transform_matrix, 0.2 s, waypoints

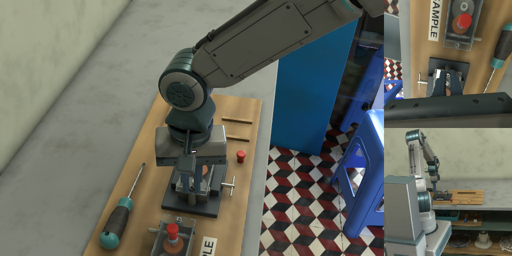R 574 112 892, -1 1 -100, 93 37 0, 8. Camera 414 541 1438, 26 -70 -67, -94 -34 -1
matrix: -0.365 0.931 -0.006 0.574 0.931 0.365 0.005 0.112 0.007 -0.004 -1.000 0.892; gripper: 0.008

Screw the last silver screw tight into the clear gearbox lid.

matrix: 0.141 0.990 -0.001 0.575 0.990 -0.141 0.007 0.113 0.007 -0.002 -1.000 0.891; gripper: 0.000
